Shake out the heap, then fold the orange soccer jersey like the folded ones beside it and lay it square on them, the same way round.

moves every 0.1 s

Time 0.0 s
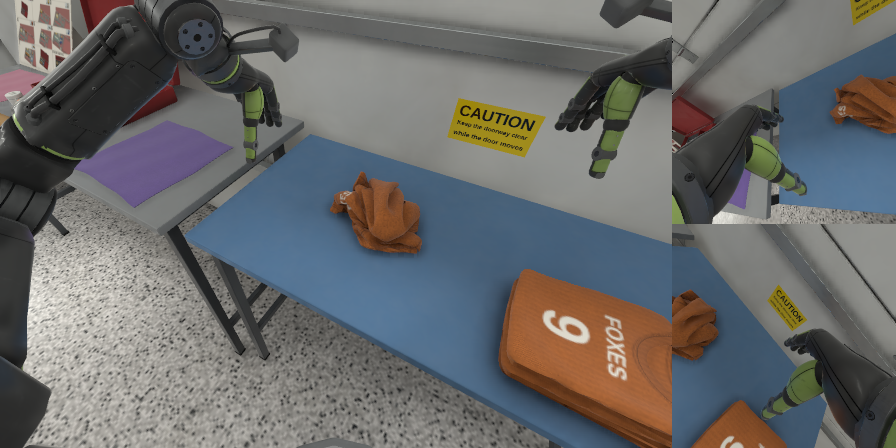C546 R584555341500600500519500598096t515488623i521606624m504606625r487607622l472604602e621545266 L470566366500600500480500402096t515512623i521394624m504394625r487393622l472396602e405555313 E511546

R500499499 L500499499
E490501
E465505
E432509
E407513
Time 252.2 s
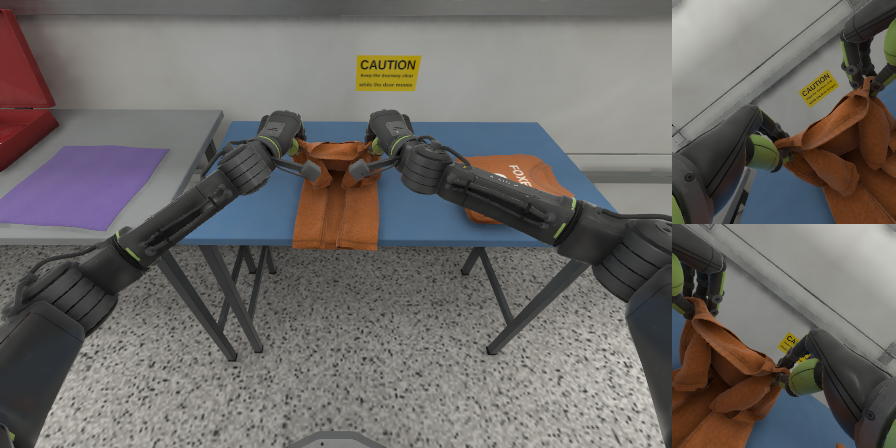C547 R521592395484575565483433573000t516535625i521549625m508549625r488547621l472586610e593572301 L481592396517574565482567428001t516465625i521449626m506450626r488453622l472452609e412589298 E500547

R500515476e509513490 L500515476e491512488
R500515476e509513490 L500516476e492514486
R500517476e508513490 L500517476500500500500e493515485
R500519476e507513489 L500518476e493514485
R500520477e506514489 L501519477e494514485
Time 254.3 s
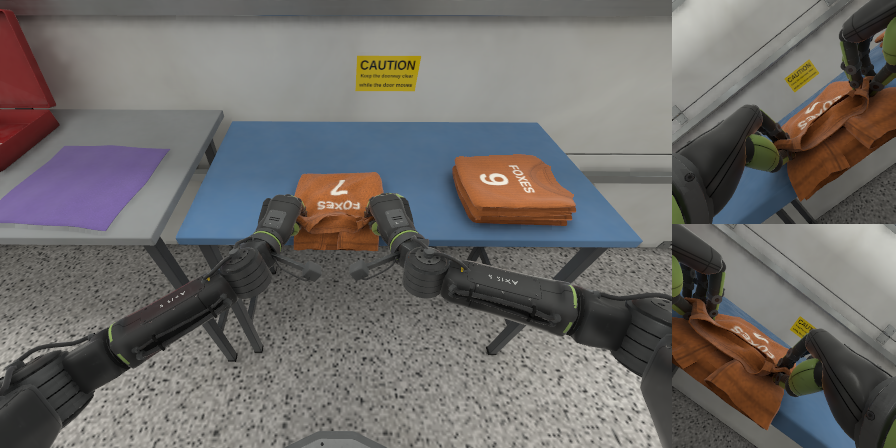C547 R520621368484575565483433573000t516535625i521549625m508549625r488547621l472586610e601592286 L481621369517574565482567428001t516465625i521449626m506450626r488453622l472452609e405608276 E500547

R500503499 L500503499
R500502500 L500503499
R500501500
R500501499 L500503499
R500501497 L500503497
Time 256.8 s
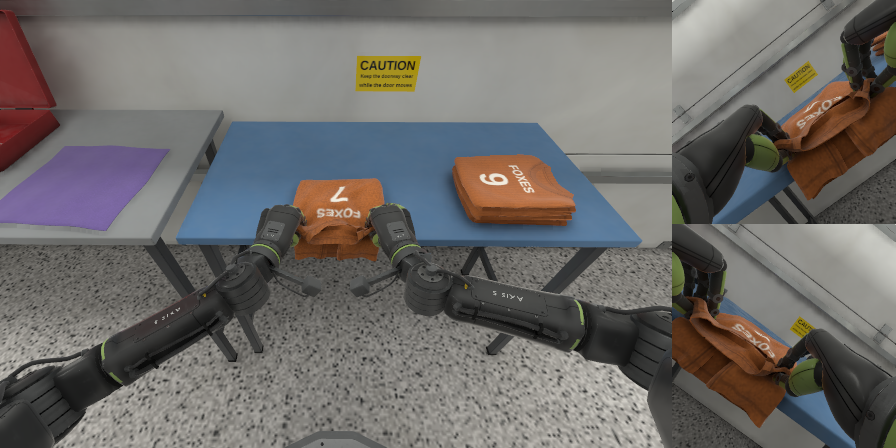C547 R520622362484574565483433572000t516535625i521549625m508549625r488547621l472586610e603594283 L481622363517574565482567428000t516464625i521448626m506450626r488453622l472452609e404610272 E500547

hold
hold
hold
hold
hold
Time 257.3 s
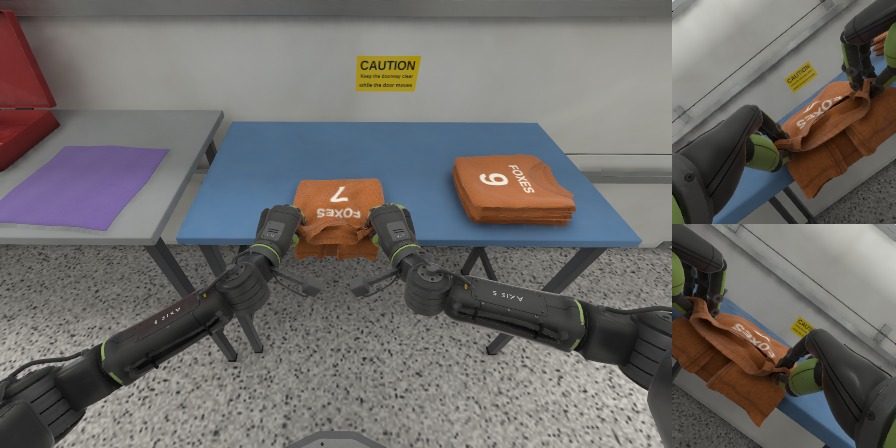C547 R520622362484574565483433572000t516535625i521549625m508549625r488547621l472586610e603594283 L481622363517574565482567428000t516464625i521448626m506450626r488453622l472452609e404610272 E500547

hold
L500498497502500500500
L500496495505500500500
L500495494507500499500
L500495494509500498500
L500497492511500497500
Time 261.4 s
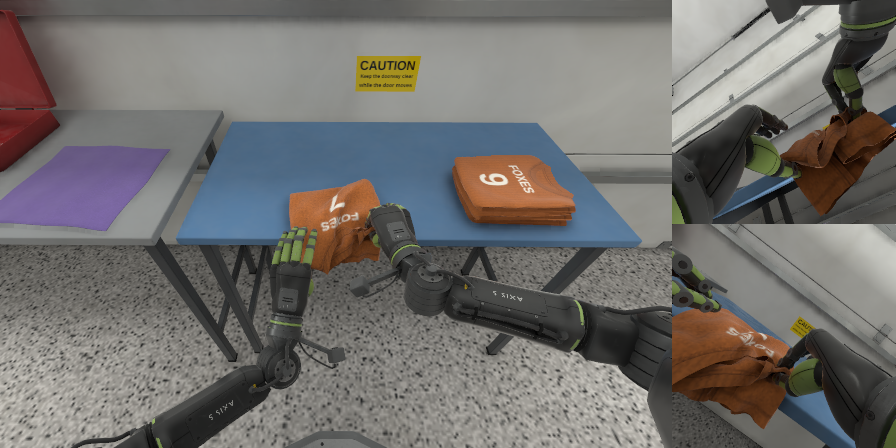C547 R520622362484574565483433572000t516535625i521549625m508549625r488547621l472586610e603594283 L487623348517519597497598481081t515501626i521406628m502404628r485404625l470405607e418626251 E500547

L499496503485504503500t500512497m502490498r503489497l502491495
L499495504483504503500m501496499l501495498
L499495505483504503500l501496498
L500496505485504503500
L500497505486503503500
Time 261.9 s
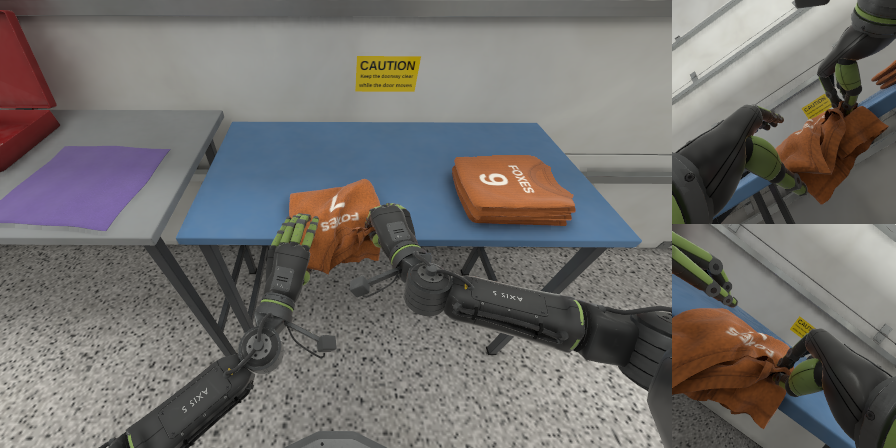C547 R520622362484574565483433572000t516535625i521549625m508549625r488547621l472586610e603594283 L487623350522547585489588454096t515513623i521395625m504394625r488393622l472396602e416626247 E500547

L500498505486502503500
L500500505487502504500
L500502505488502504500
L499504505490501503500
L500504503493501501500
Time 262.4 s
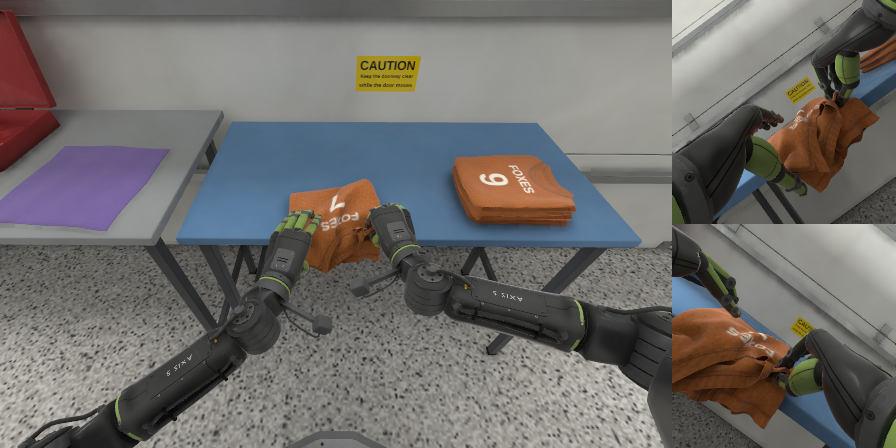C547 R520622362484574565483433572000t516535625i521549625m508549625r488547621l472586610e603594283 L488624352521567572482574436096t515513623i521395625m504394625r488393622l472396602e411621257 E500547

L500506502496500501500
L500507500498500501500
L500507500499500500500
L499507500499500500500
L500506499
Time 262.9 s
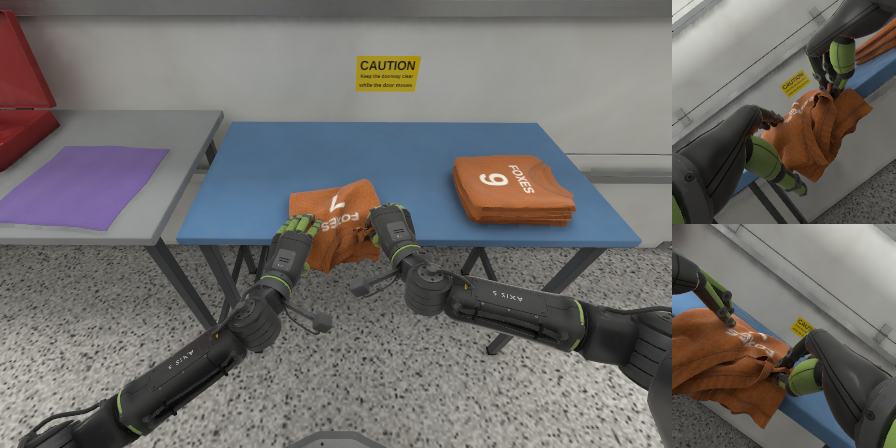C547 R520622362484574565483433572000t516535625i521549625m508549625r488547621l472586610e603594283 L487628353520570568481571432096t515513623i521395625m504394625r488393622l472396602e411621258 E500547

L500504498501500500500
L500503498502499499500
L500503498502499499500
L500503497503499499500
L500503497504499499500
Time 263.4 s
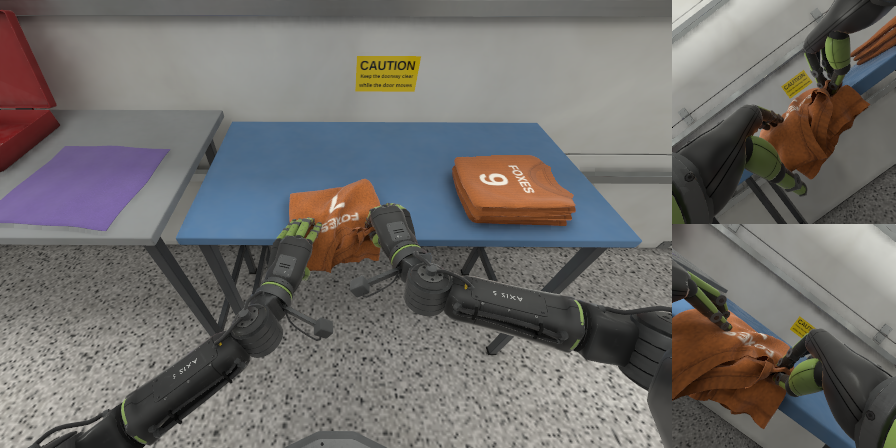C547 R520622362484574565483433572000t516535625i521549625m508549625r488547621l472586610e603594283 L487630352520568571482574435096t515513623i521395624m504393625r488393622l472396602e413623254 E500547

L499503498504498499500
L500503498504498499500
L500504499504498499500
L500505499505497499500
L501505499507497499500
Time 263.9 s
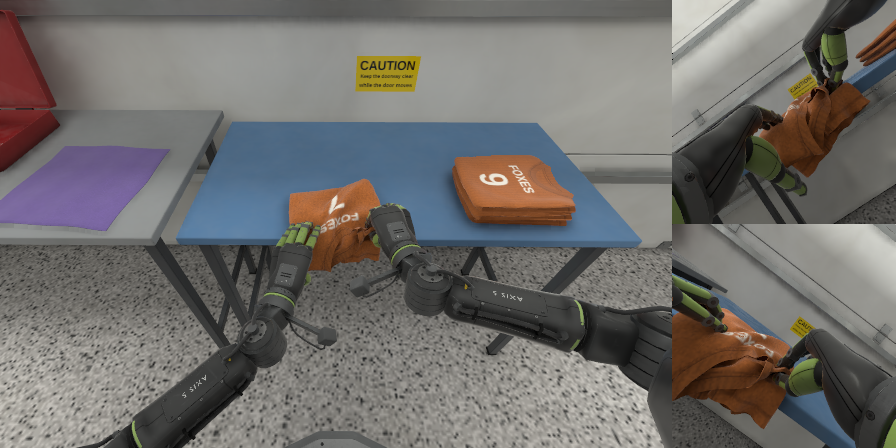C547 R520622362484574565483433572000t516535625i521549625m508549625r488547621l472586610e603594283 L487632352518561577487579440096t515513623i521395624m504393625r488393622l472396602e418626248 E500547

L502506499508496499500i500499500
L502506500507496499500m500501500
L502506500507496498500
L501506500507497499500m500502500
L502504499506497499500
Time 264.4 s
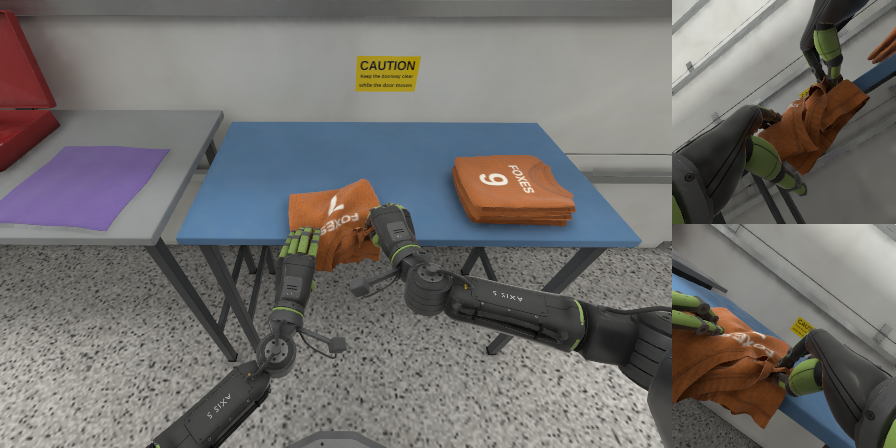C547 R520622362484574565483433572000t516535625i521550625m508549625r488547621l472586610e602594283 L488635352514549586492587451096t515513623i521392623m504393625r488393622l472396602e425629244 E500547

Li501502501
Lm500502501
L500500500500500500500i501503501
Li500503501
Li500503501
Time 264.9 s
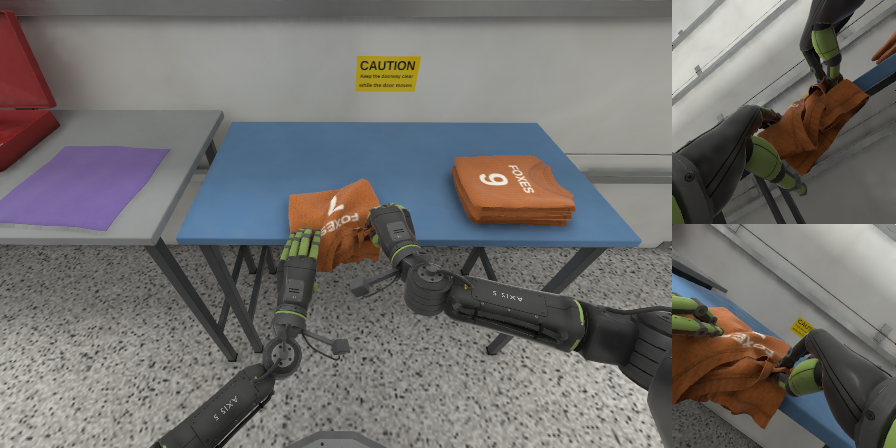C547 R520622362484574565483433572000t516535625i521550625m508549625r488547621l472586610e602594283 L488635352513547588494588454096t515512623i521394624m504393625r488393622l472396602e426629245 E500547

hold
Li500503501m499502500
hold
Lm500503500
L500501501502499500500
L501503503507497500500
R500502499 L502506504511496499500m500502501
L503506506514495499500i500503501
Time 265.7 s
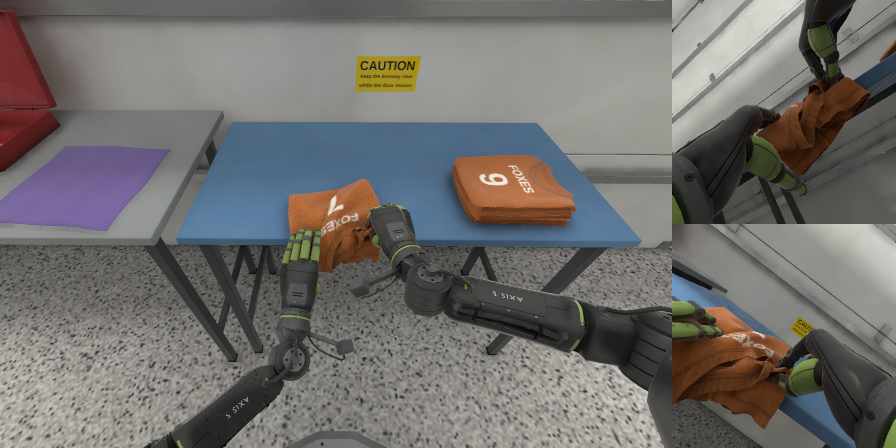C547 R520622362484574565483433572000t516535625i521550625m508549625r488547621l472586610e602594283 L489637354509536593497593465096t515512623i521394624m504393625r488393622l472396602e428629248 E500547

L504506507515494499500
L505505507515493500500
L504504507515493500500
L504504508514493500500
L504504508513493500500i500504501
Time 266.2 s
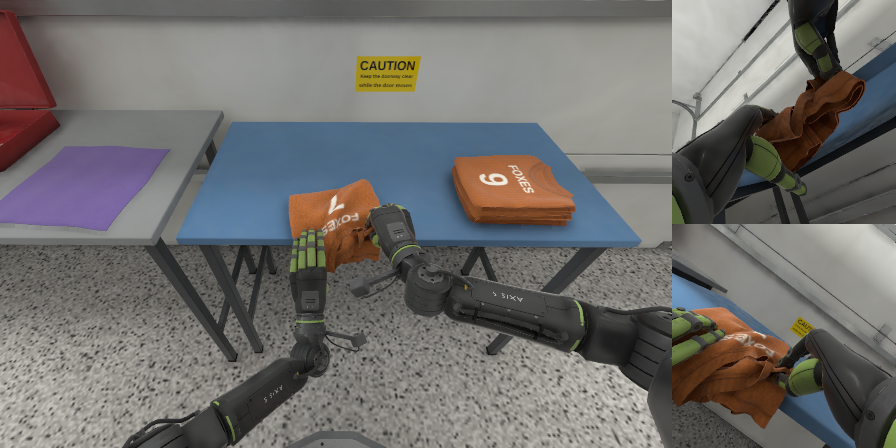C547 R520622362484574565483433572000t516535625i521550625m508549625r488547621l472586610e602594283 L491638358497508600500600492096t515512623i521394624m504394626r488393622l472396602e440628259 E500547

L503503507512494501500
L503502504510496501500i500506501
L502498501508498501500i500506502
L502494498507500501500i500507502m501502500
L501491496506500500500i500508502
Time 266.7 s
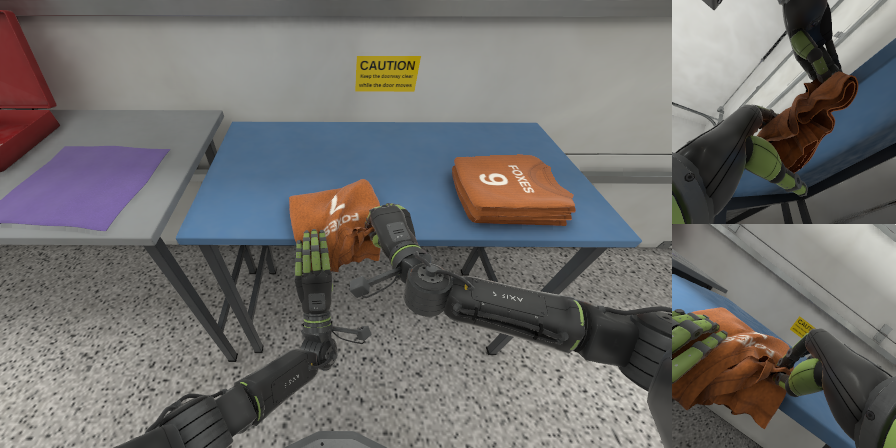C547 R520622362484574565483433572000t516535625i521550625m508549625r488547621l472586610e602594283 L492636358492491599499600509096t515513623i520399625m504395626r488393622l472396602e450626267 E500547

L500490495505500500500m500499499
L499491492505500501500i501504501
L499494489504500501500i501495499
L500495486504500500500i500492498m500499500
L500494485i500492498
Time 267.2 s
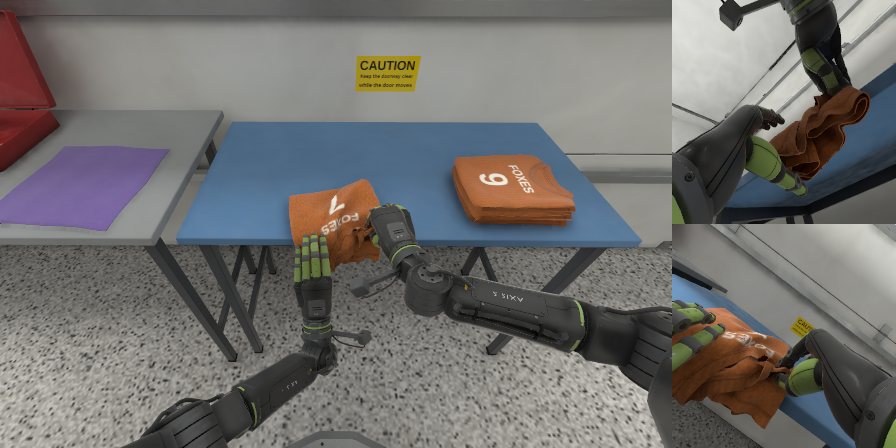C547 R520622362484574565483433572000t516535625i521550625m508549625r488547621l472586610e602594283 L492632353492483598498599517096t515513623i521397625m504394625r488393622l472396602e448626265 E500547

L499492486i500495499
L499490487501501500500
L499488488e488505487
L499487490500501500500e488504487
L499487491500502500500e488502490
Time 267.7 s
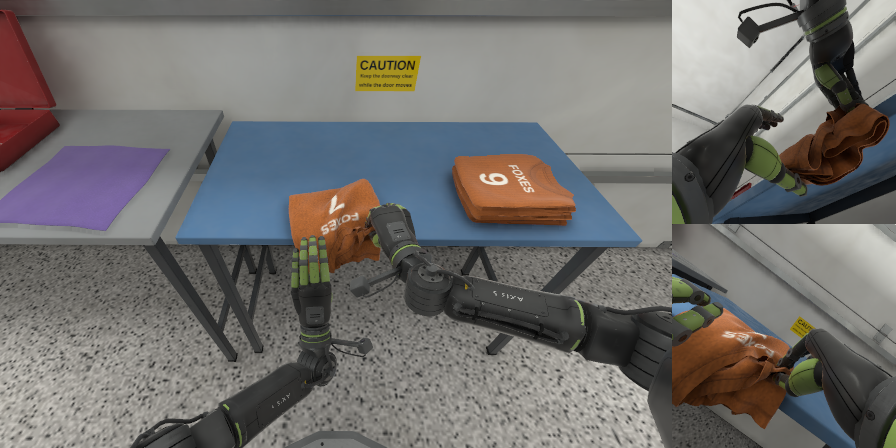C547 R520622362484574565483433572000t516535625i521550625m508549625r488547621l472586610e602594283 L492627347494483598499599517096t515513623i521394624m504394625r488393622l472396602e442629259 E500547

L499486492
L499485493501502500500
L499486493
L499487494500502500500
L499489495
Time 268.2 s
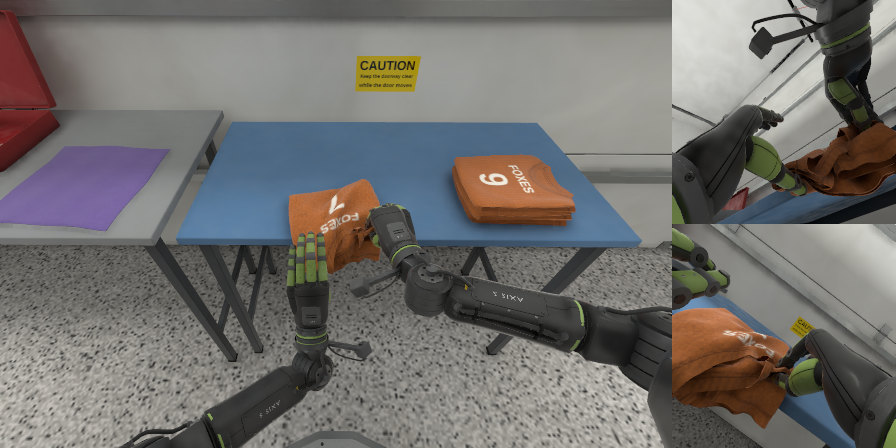C547 R520622362484574565483433572000t516535625i521550625m508549625r488547621l472586610e602594283 L492620343497483599499599517096t515513623i521394624m504394625r488393622l472396602e436629255 E500547

hold
L500498499
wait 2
L499499500
hold
Lt500495501i500505501m500505500r500505500l500503502
L499500500
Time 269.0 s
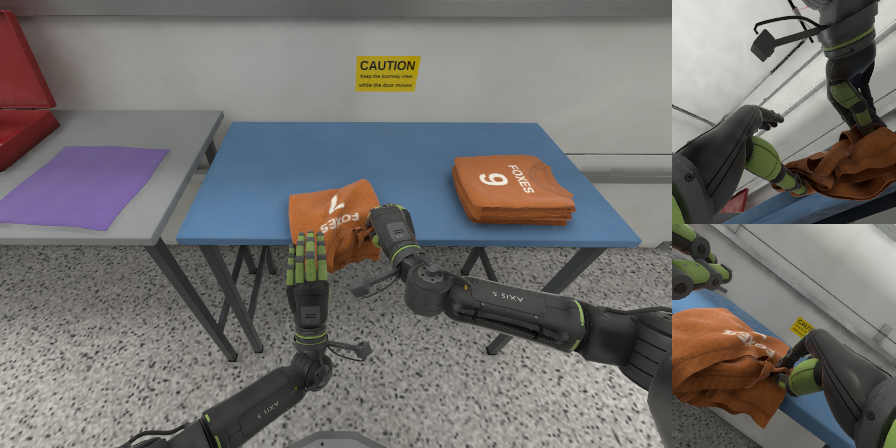C547 R520622362484574565483433572000t516535625i521550625m508549625r488547621l472586610e602594283 L492619343497483598499599517096t515510624i521397625m504396625r488396622l472397603e435629255 E500547

L499501501499500500500t500495501i500507501m500505500r500504500l500503502
L499501501t500493500i500506500m500505500r500504500l501504502
L499501500499501500500t500493500i500505500m500506500r500504500
L499501500t500494500i500505500m500505500r500504500l500503502
L499501501499500500500t500493500i500505500m500505500r500504500l500503501
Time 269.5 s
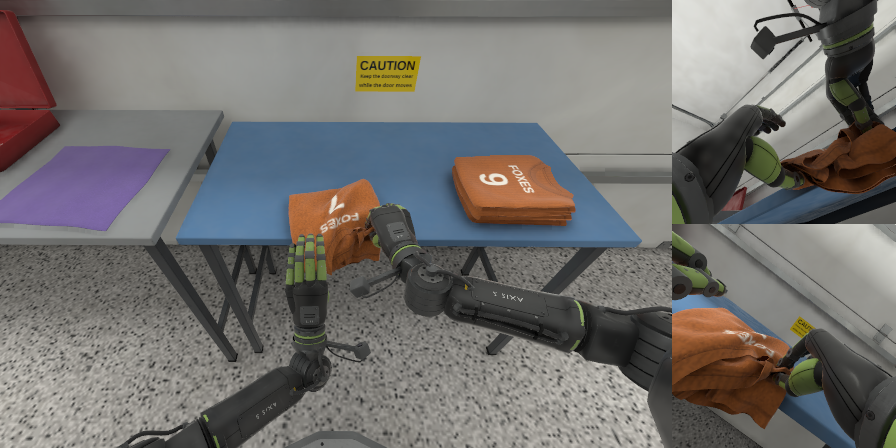C547 R520622362484574565483433572000t516535625i521550625m508549625r488547621l472586610e602594283 L491620343498484599499599516081t515501624i521406625m504404625r488402622l472402606e435629255 E500547

L500501501499500499500t500493500i500505500m500505500r500504500l500503502
L500501501t500493500i500505500m500505500r500504500l500505502
L499501500499501500500t500493500i500505500m500505500r500504500l500505502
L499501501t500494500i500505500m500505500r500504500l500503501
L499501501498500500500t500494500i500505500m500505500r500504500l500507501
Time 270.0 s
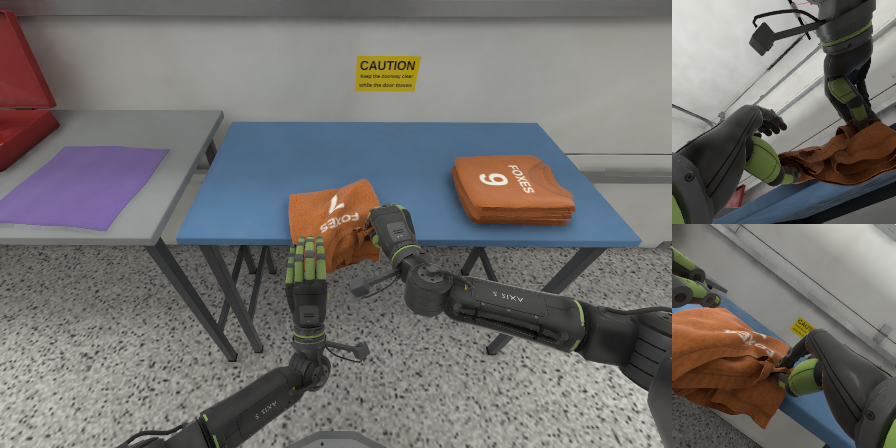C547 R520622362484574565483433572000t516535625i521550625m508549625r488547621l472586610e603594283 L491621344499486599500599514063t515491624i521414625m504412625r488408622l473410609e435629255 E500547

Lt500495500i500505500m500505500r500504500l500505501
L499501500499500500500t500495500i500505500m500505500r500504500l500502500
L499501500499501500500t500496500i500505500m500505500r500505500l499498499
L499501500t500496500i500505500m500505500r500505500l499497498
L499501501498500500500t500497500i500505500m500505500r500505500l499496498
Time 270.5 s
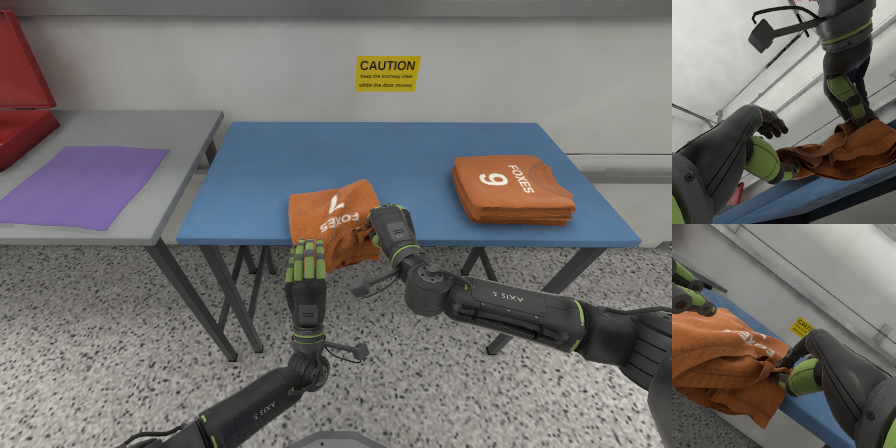C547 R520622362484574565483433572000t516535625i521550625m508549625r488547621l472586610e602594283 L491622344499489599500599511049t515485624i521422625m504419625r488415622l473418611e434629254 E500547

L499501501498500500500t500496500i500505500m500505500r500505500l499496498
Li500505500m500505500r499505500l499492498
L500500500499500500500t500497500i500505500m500505500r499505500
L500501501498501500500t500497500i500505500m500505500r500505500
L499501501498501500500t500497500i500505500m500505500r500505500
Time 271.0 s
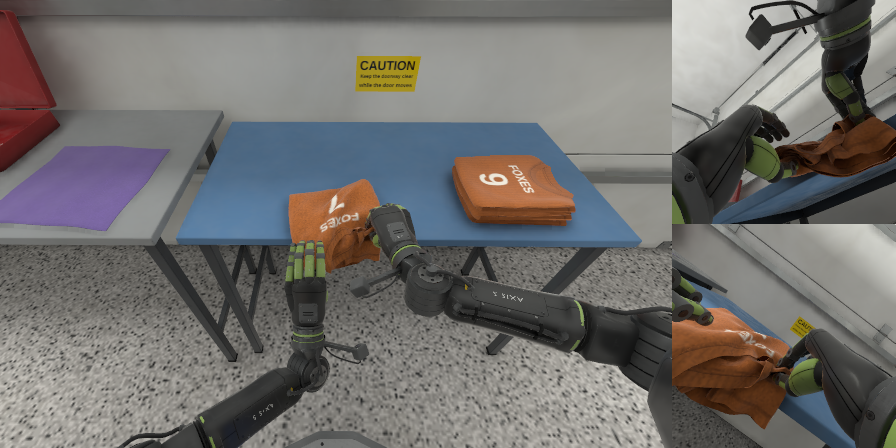C547 R520622362484574565483433572000t516535625i521550625m508549625r488547621l472586610e602594283 L491623345500492600500600508037t515481624i521429625m504427625r487423622l472410609e434629254 E500547

L499501500498500500500t500497500i500505500m500505500r500505500
L499501500t500497500i500505500m500505500r500505500
L499500500499501500500t500497500i500505500m500505500r500506500
L499500501498501500500t500502500i500505500m500505500r500506500
Li500505500m500505500r500506500
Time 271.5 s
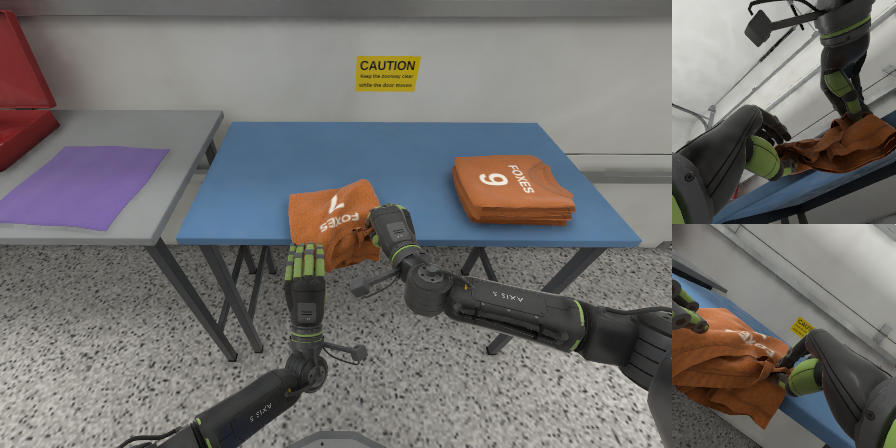C547 R520622362484574565483433572000t516535625i521550625m508549625r488547621l472586610e603594283 L491624345501495600500600505028t515479624i521437625m504435625r487431622l472410609e433629253 E500547

L499501500498500500500i500505500m500505500r500506500
L499501500498501500500i500505500m500505500r500506500
L499501500498501500500i500505500m500505500r500506500
L500501500498501500500i500505500m500505500r500506500
L500501500498501499500i500506500m500505500r500506500
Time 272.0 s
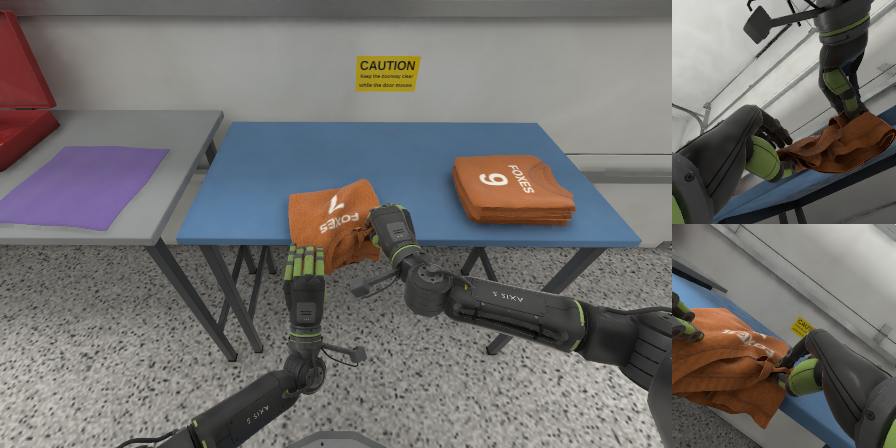C547 R520622362484574565483433572000t516535625i521550625m508549625r488547621l472586610e602594283 L491625346502499600500600501022t515481624i521444626m504443625r487440622l472410609e432629252 E500547

L499500500498501499500i500506500m500505500r500506500
L499500500498501500500i500506499m500505500r500506500
L499501500i500506498m500505500r500506500
L499501500498501500500m500505500r500506499
L499501500m500505500r500506499
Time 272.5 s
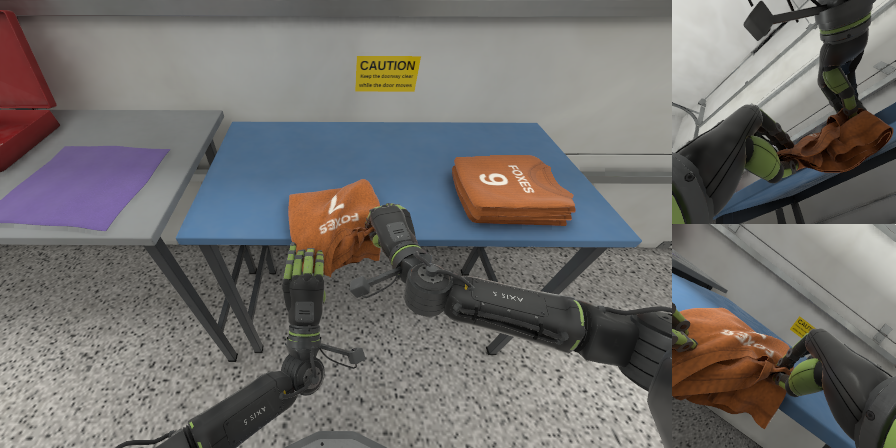C547 R520622362484574565483433572000t516535625i521550625m508549625r488547621l472586610e602594283 L491625346504503600500600497015t515481624i521453624m504450626r488449622l472410609e430629252 E500547

L499500499499500500500t500489499i500502500m500502499r500505500
Lt502473494i499509496m500505497l501501500
Lt503461486i498517491m500508494
Lt504464485i497519490m501510495l500502500
Lt504465485m502511495l500502501
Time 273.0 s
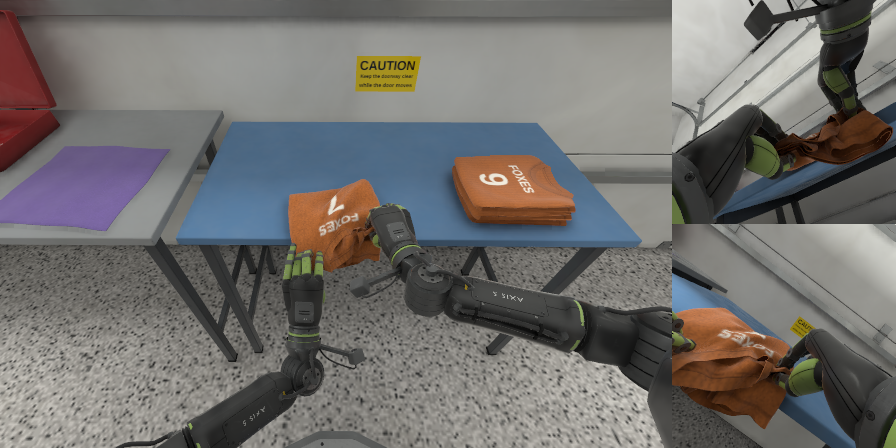C547 R520622362484574565483433572000t516535625i521550625m508549625r488547621l472586610e602594283 L491626346504503600500600497003t516471623i521453624m502453624r487453622l472412609e430629251 E500547

Lt504465484i497520489m503511495l500503501
Lt504463484
Lt504463483l501500500
Ll500499500
Lt504463483
R500499499 L499499500500501500500m501512493l500499500
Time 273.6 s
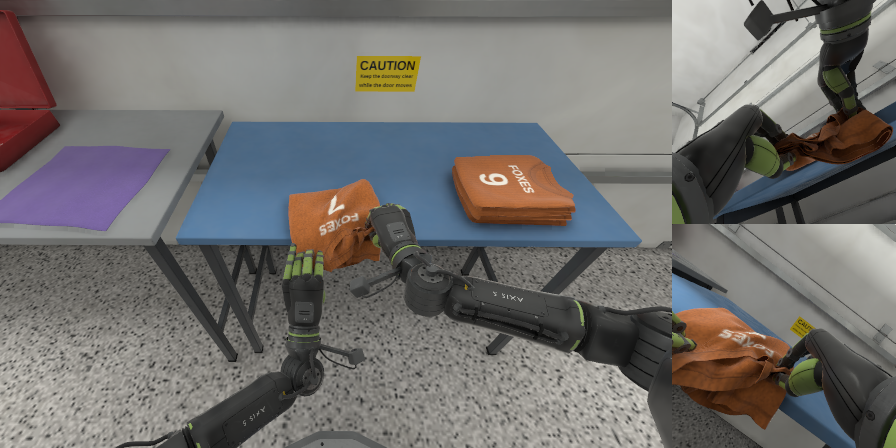C547 R520622362484574565483433572000t516535625i521550625m508549625r488547621l472586610e602594283 L491626346504503600500600497003t516470624i521453625m504452626r488454622l472413610e430629251 E500547

R500494498502500500500 L497498500500502500500
R500489497504500500500 L495496500500504500500
R500486496506500501500 L494495500500505500500
R500486495507500501500 L493494500500505500500
R499488494507500501500 L493495500500506500500
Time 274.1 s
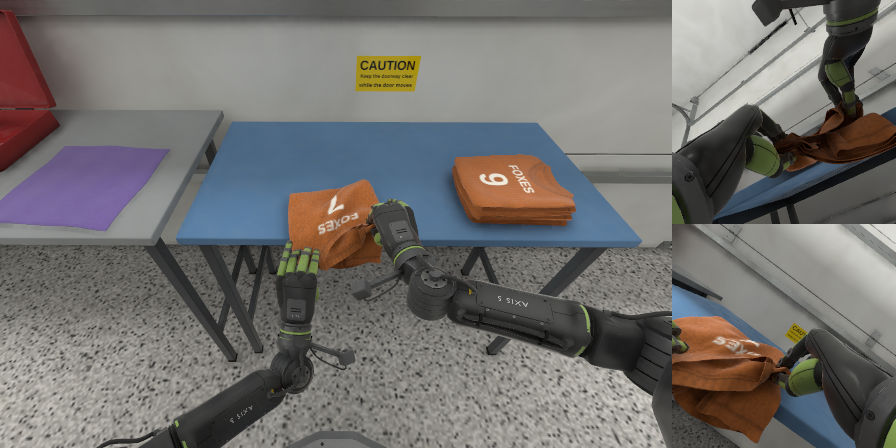C547 R521618361483570570484428568000t516535625i521550625m508549625r488547621l472586610e604595281 L489624346510503599500600497002t516470624i522452625m506452626r488454622l472412610e425628252 E500547

R500492494508500502500 L494495500500505500500
R500497492510500503500 L495496500500504500500
R501501489512500503500e500511489 L496497500500504500500
R501502486514500503500 L496499500
R501501486516500504500 L496499499500502500500
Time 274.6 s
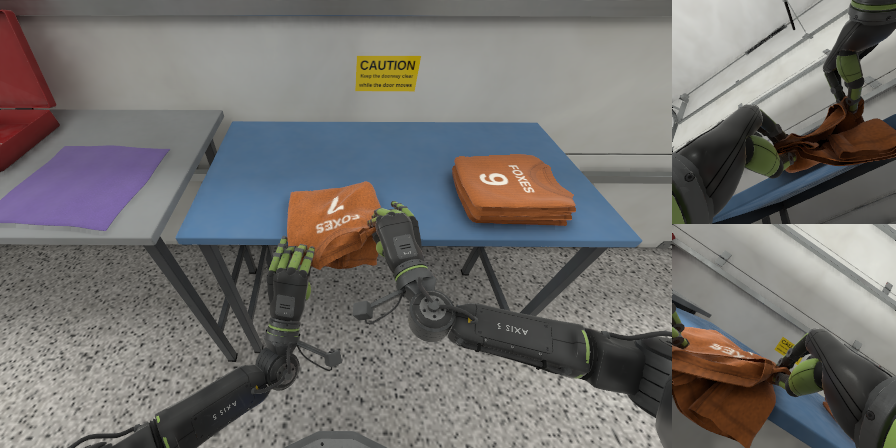C547 R521615356480552583487415551000t516535625i521550625m508549625r488547621l472586610e604599276 L486623346519504598499600496002t516470624i522452625m506452626r488454622l472412610e419626253 E500547

R501501486516500504500 L497500499500502500500
R501503488515501504500 L497500500
R500506490514500503500 L497500500499501500500
R500509492514500503500 L497500500499501500500
R500513493513500503500 L498501499499501500500
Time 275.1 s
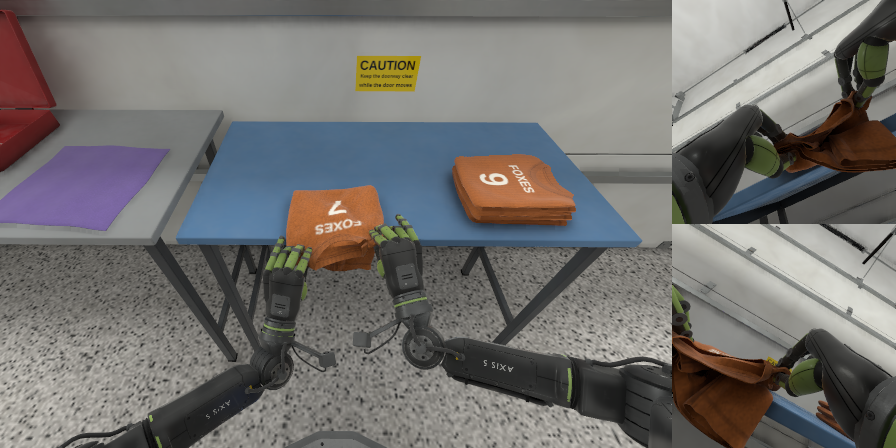C547 R521617351478526594493404525000t516535625i521550625m508549626r488547621l472586610e601606271 L485623346521505598499600496002t516470624i522453625m506452626r488454622l472412610e417625253 E500547

R500515493512500503500 L498501499500501500500
R500514494511500503500 L498500500500501500500
R500510496509500502500
R499505498504500501500
L500499499
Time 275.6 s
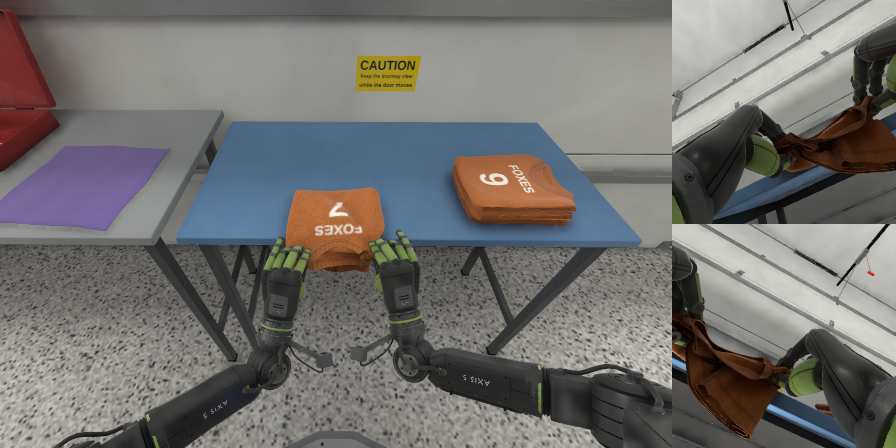C547 R521623348477509597498400509000t516536625i521550625m508549626r488547621l472586610e595611270 L484624346522505597499600495002t516470624i522453625m506452626r488454622l472412610e416624253 E500547

hold
hold
hold
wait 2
R500499499498500499500t503534483i498482491m497491495r499504502l500501500 L500500500500501500500
R500499499496500499500t500507499i500508502m496510502r497521505l500508498 L500500500500502500500
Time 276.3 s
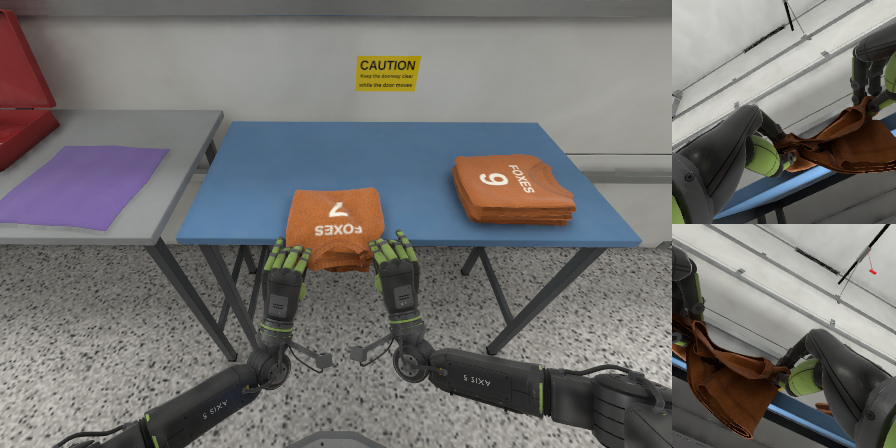C547 R521622348477511597497401511000t516536624i521551626m507550626r487549622l472587610e595611270 L484624346523505597499600495002t516470624i522453625m506452626r488454622l472412610e416624253 E500547

R500499499494500499500t499468502i501542502m497537503r497543504l500515495e507494501 L499499499500502500500
R500498500492500498500t499451499i500548500m498554500r499549500 L499499499500502500500
R501497501490499497500t499450496i499541497m499545497r501535497l500508496 L500499500500502500500
R500496502488499497500t500474495i499523495m499524496r501520496l501504498 L500499500500502500500
R500496503485499496500t500492498i500510497r502510497l500506497 L499499499500502500500
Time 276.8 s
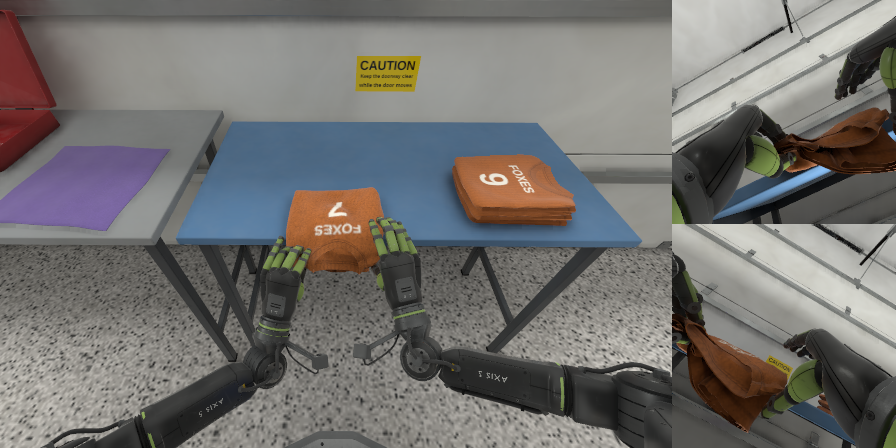C547 R521623349477527593493404526096t515488623i521602625m504604626r486601623l472600605e600608270 L484624346527505596499600495002t516470624i522453625m506452626r488454622l472412610e414623254 E500547

R499495503483499496500 L499499499500502500500
R499495504483499496500m500501500 L499499500500502500500
R499496504484499496500t500501500 L500499500500503500500
R499497504486500496500
R498499503486500496500 L499500500500502500500
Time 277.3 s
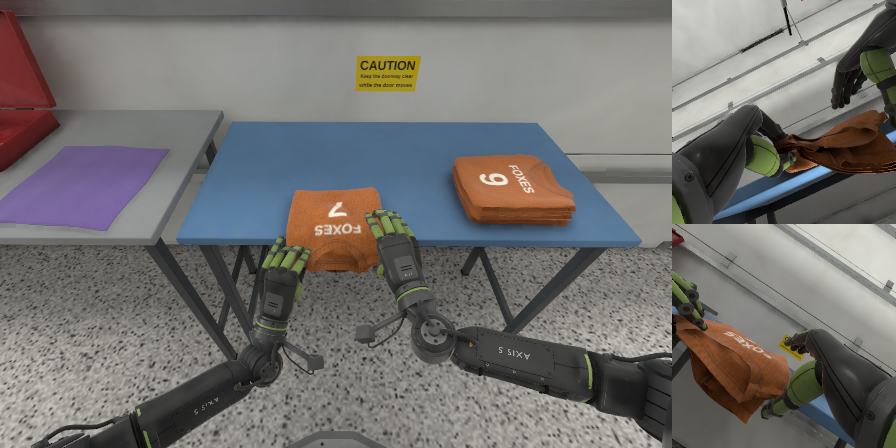C547 R521622351480558579486418556096t515488623i521606624m504606625r488607622l472604602e605602271 L484624346531505595499600495002t516470624i522453625m506452626r488454622l472412610e412622255 E500547

R498500504487500496500 L499500499499503500500
R499501504488500497500e502489512 L499499499
R499502503490500497500 L500499500500502500500
R499503502492500498500 L500499500500502500500
R498505501493499498500 L499499499500502500500
